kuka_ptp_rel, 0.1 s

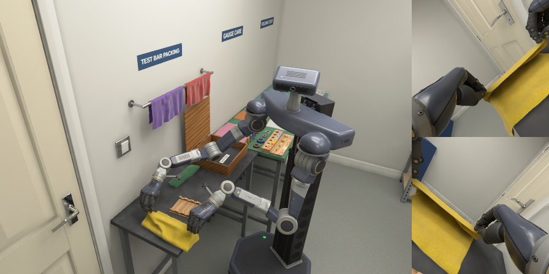R joints 20 52 -40 46 87 -46 -65, 713 -97 873, 34 36 -87, 59 64 49, 0, tips 12 53 118, 22 50 124, 4 59 127, -13 48 122, -28 51 110. L joints 8 21 -47 92 -42 -71 62, 578 90 873, 48 15 -87, -82 -26 -50, 0, tips 15 -46 123, 22 -53 126, 4 -46 125, -12 -47 122, -27 -49 109. Torso joints 557. Base. Camera 901 944 1831, -36 -80 -48, -91 41 1

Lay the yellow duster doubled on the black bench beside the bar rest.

R: PTP_REL {A1 0.66, A2 -1.05, A3 0.20, A4 0.77, A5 0.15, A6 -0.14, A7 -0.64}
L: PTP_REL {A1 -0.30, A2 -0.73, A3 -0.30, A4 0.00, A5 -0.87, A6 -0.08, A7 0.73}
